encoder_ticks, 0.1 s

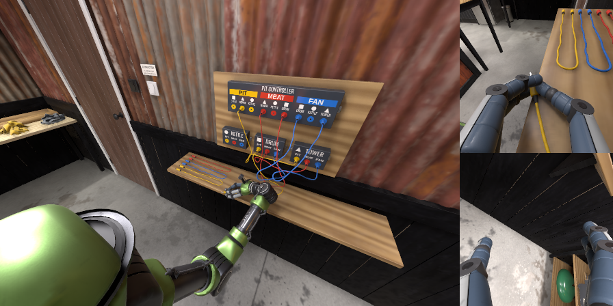R joints 6 -40 132 18 -63 27, 383 -245 737, 85 -24 -47, 23 -63 74, 126, tips 0 -75 146, 12 74 147, -12 74 147. L joints -13 24 86 -60 -84 167, 608 312 876, -23 86 -46, 97 19 -12, 0, tips 0 7 143, 12 0 143, -12 -13 148. Torso joints 491. Base. Head 27 34. Camera 111 40 1515, 73 38 -57, 46 -89 0
2118,1588,3550,2250,1332,2358,126,0,-75,146,12,74,147,-12,74,147,1904,2322,3027,1365,1092,3952,0,0,7,143,12,0,143,-12,-13,148,491,0,0,2048,2360,2439

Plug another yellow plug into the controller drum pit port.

2118,1588,3550,2250,1332,2358,126,0,-75,146,12,74,147,-12,74,147,1905,2321,3041,1368,1088,3938,0,0,-4,138,12,5,141,-12,6,139,491,0,0,2048,2360,2439
